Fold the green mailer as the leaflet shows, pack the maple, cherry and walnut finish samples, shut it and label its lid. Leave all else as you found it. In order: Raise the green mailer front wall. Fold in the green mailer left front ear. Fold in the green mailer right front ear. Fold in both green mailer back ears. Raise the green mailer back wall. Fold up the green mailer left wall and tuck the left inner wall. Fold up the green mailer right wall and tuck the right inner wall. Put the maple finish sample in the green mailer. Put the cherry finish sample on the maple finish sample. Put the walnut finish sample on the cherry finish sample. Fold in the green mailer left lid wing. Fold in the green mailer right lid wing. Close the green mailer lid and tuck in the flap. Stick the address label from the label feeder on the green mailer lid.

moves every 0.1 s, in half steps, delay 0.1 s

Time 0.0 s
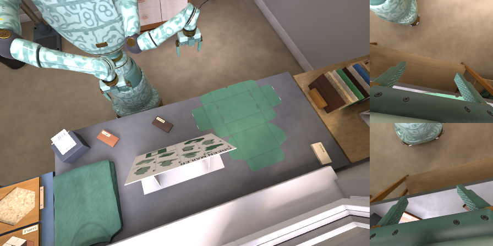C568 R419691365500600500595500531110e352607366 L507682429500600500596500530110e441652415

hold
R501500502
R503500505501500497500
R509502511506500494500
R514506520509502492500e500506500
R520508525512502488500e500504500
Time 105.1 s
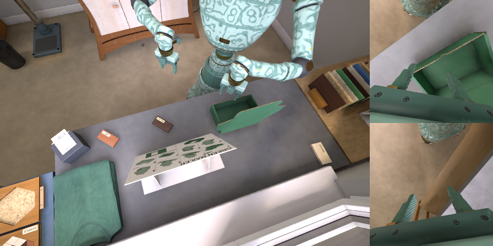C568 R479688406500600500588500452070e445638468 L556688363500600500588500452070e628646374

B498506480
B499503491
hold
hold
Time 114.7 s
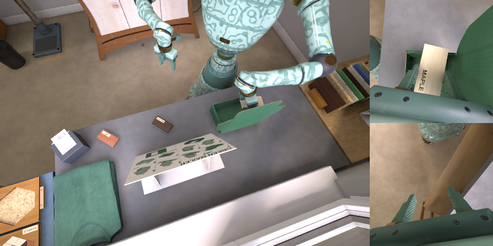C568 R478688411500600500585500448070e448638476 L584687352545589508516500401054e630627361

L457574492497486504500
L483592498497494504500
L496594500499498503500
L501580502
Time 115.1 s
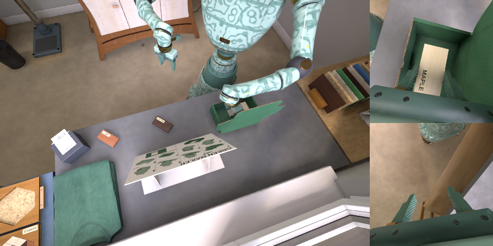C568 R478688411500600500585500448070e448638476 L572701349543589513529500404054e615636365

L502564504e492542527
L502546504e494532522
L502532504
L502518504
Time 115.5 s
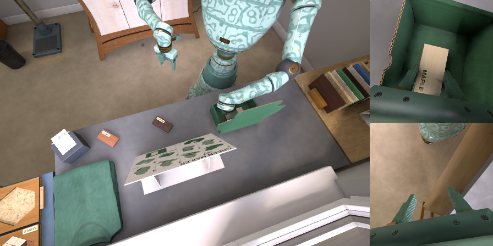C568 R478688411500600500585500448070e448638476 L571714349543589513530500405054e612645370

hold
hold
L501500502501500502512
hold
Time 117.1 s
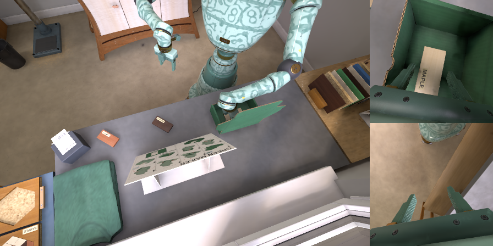C568 R478688411500600500585500448070e448638476 L571710349542590513529500404072e614643368

L510408518
L524426544
L537448568
L537464564
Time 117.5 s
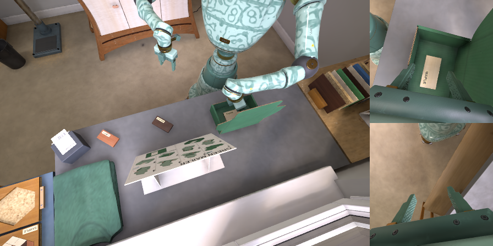C568 R478688411500600500585500448070e448638476 L574692354541590512529500404072e622631362

L527476549
L513488527
hold
L501500502
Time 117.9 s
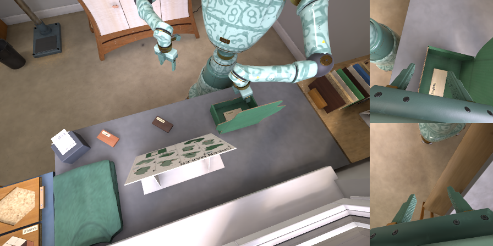C568 R478688411500600500585500448070e448638476 L580687365542590512529500404072e629626360

hold
hold
B501497505
B503492515
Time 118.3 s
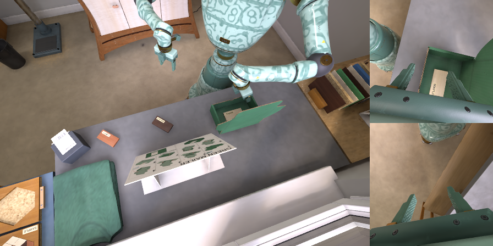C568 R478688411500600500585500448070e448638476 L580687365542590513530500405072e629626360

B506487527
B509482538
B511477547
B513473556
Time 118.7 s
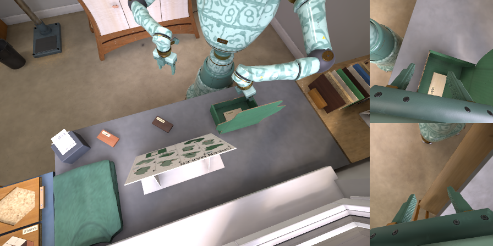C568 R477688402500600500590500456070e442638467 L583687366540590517539500408072e631626365

B514469563
B516466569
B518465573
B518464576
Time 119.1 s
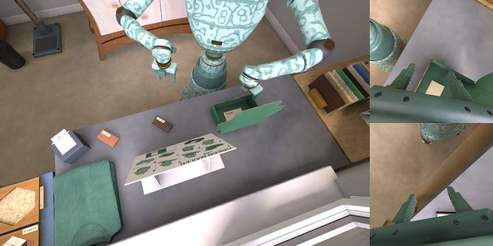C568 R478688384500600500597500475070e431638442 L589687370536590525556500417072e636626378

B518463577
B518463576
B518465573
B516467568
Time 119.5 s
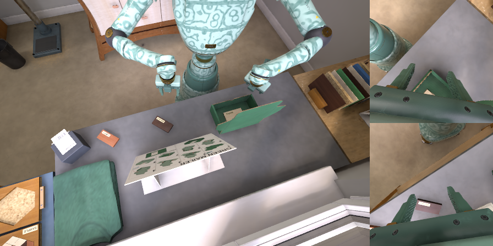C568 R484688364500600500600500498070e425638409 L594687376529590533574500433072e638626395

B514469562
B513473555
B511477547
B508482537
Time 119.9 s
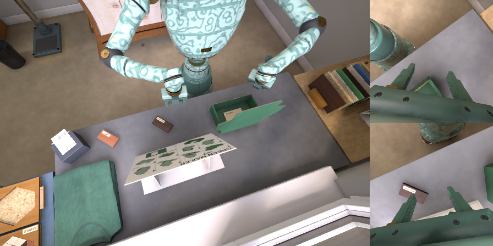C568 R491688349500600500599500517070e425638381 L597687381523590538585500448072e637626409

B506487526
B504493515
hold
hold
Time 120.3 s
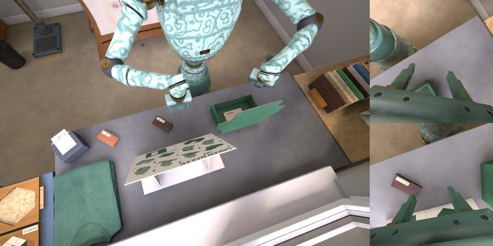C568 R495689344500600500597500524070e427638369 L599687383520590539589500454072e636626415

hold
hold
hold
hold
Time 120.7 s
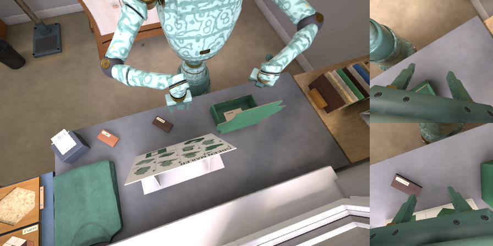C568 R495688344500600500597500524070e427638368 L599687383520590539589500454072e636626415

hold
R475502495498494499520 L517500507
R448504485497486497500 L538500511
R423506479495480496500 L555498518
R402508473493476496500 L565498521
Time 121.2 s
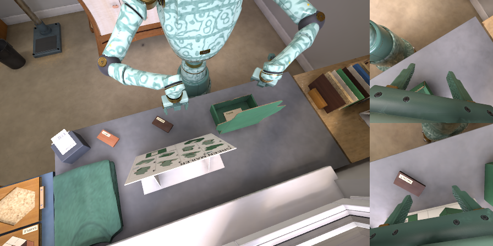C568 R489689342501600499596499529090e422638371 L603687384520590539589500454072e639626418

R392510470493474496500 L558498517
R391510468493472496500 L542500514
R391508468493472494500 L523500507
R391508468493472496500
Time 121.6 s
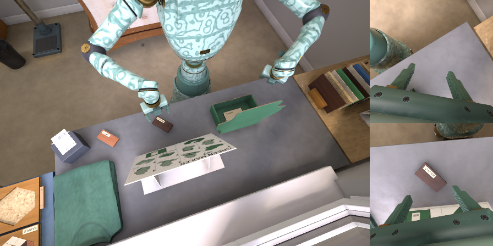C568 R466691335505600495588498547090e406631382 L615687388520590539589501454072e644625426

R391508468493472496500
R391510468493472496500
R392508470493470496500
R392508470493470496500
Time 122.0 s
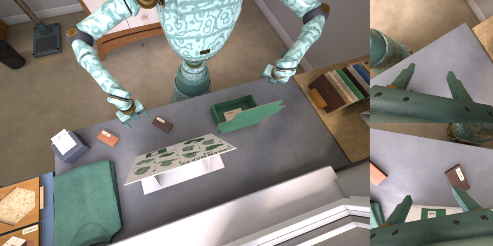C568 R442694328511599492576497565090e397621391 L616687389520590539589501454072e645625427

R391508468491472495500
R393508468491472495500
R394508471492472498500
R398508472492474498500
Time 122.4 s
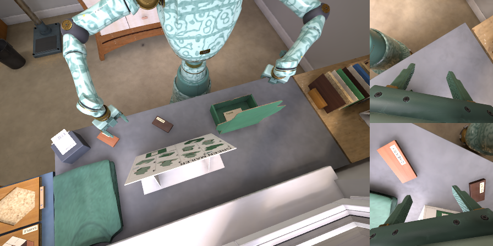C568 R421695321517598490562498578090e395618393 L616687389520590539589500454072e645625427

R419508478494480498500
R444506485496484499500
R473502492
R494502498
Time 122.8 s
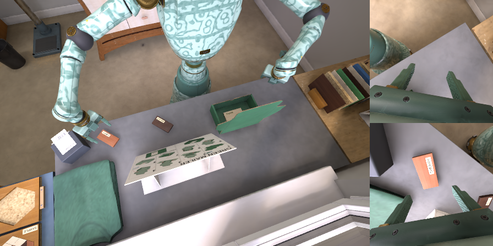C568 R399697315522597489546500589090e398623390 L616687388520590539589500454072e645625427

hold
R502500501
R502502501500500500490
R499520502
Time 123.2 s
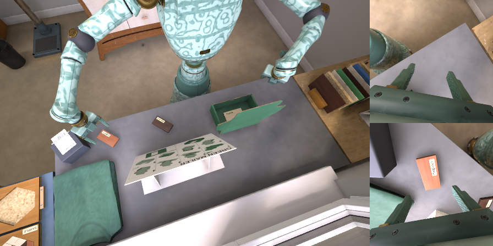C568 R399698315521597489545500589090e399624389 L616687389520590539589500454072e645625427

R499542502500502500500
R499560502
R497566503500502500500
R497556503
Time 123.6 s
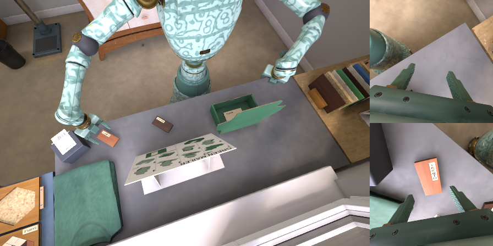C568 R398706315522597489546500589080e402629388 L616687389520590539589500454072e645625427

R499542502499502502500
R500534500
R500528500
R500516500
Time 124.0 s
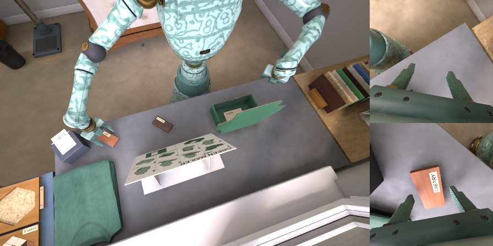C568 R398717315521597489547500588080e407635385 L616687389520590539589500454072e645625427

hold
hold
R499498502500500500460
R500498500500500500460
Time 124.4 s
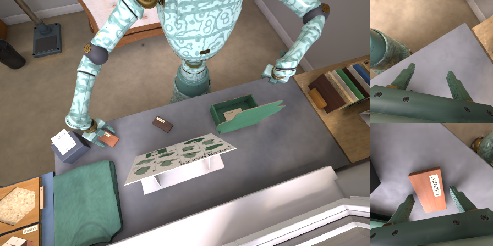C568 R398719315521597489547500588080e408636384 L616687389520590539589500454072e645625427

R500500500500500500460
R500500500500500500460
R500500500500500500490
R499500502500500500490
R499500502500500500490
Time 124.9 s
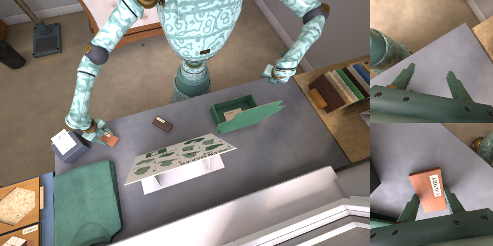C568 R398719315521597489547500588054e408636384 L616687389520590539589500454072e645625427

hold
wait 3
R500472500
R502442501
R513414504
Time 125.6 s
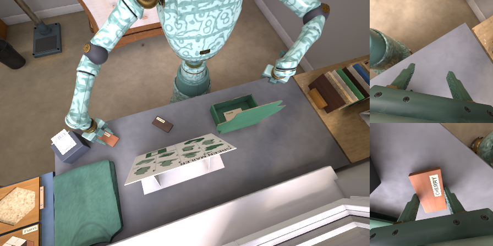C568 R398717315521597489547500588054e406635385 L616687388520590539589500454072e645625426

R531404507501496498500
R567428514501490498500
R603464520501486498500
R618484523501484498500
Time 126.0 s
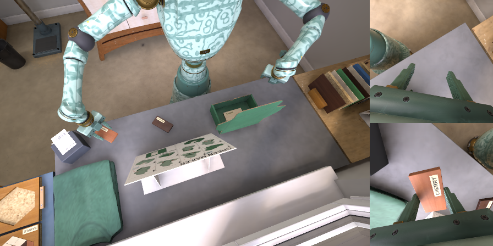C568 R406699317521597489544501590054e397623392 L616687389520590539589500454072e645625426

R620492523501484498500
R620496523501484498500
R620494523501484498500
R620494523501484498500
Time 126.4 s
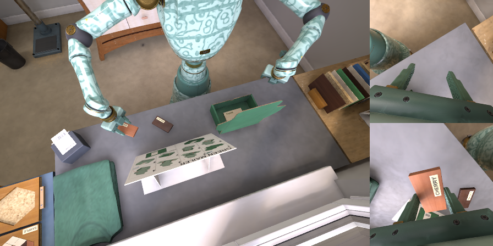C568 R432698322522597492533501594054e397623392 L616687389520590539589500454072e645625426

R620496523501484498500
R618496523501484498500
R618496523500486500500
R618496523500486500500
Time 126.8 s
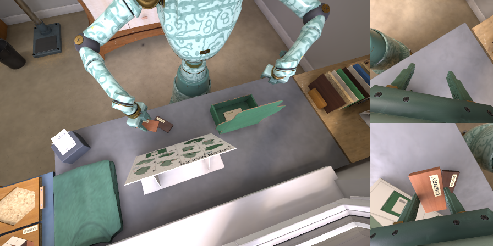C568 R458697327524597495522500598054e403631388 L616687388520590539589500454072e645625426

R618496523501484498500
R617496522501484498500
R617494522500484500500
R618494524500484500500
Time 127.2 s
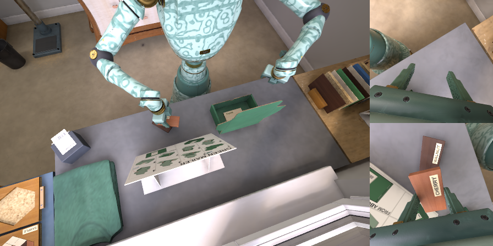C568 R485696332524597498510500599054e415640379 L616687388520590539589500454072e645625426

R618496524500484500500
R617496522500486500500
R617496522500486500500e595526470
R617494522498484499500e599522475
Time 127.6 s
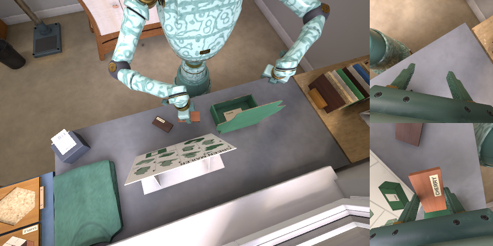C568 R508695337524597500499500600054e433646370 L616687388520590539589500454072e645625426

R617494522499484498500
R616494524501486498500
R616496524500486500500
R618496523498484499500
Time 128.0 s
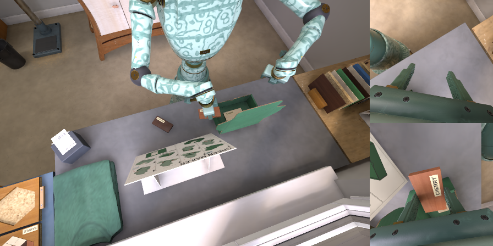C568 R537694343524597504486499599054e456649366 L616687388520590539589500454072e645625426

R617496522499484498500
R610506522499486498500
R597520518499488498500
R561550512
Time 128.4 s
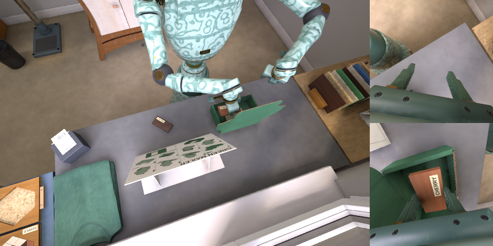C568 R563695348523597506474500597054e481647366 L616687388520590539589500454072e645625426

R524574503499498498500
R504574499
R498560499 L498498501
R496542501500500500500
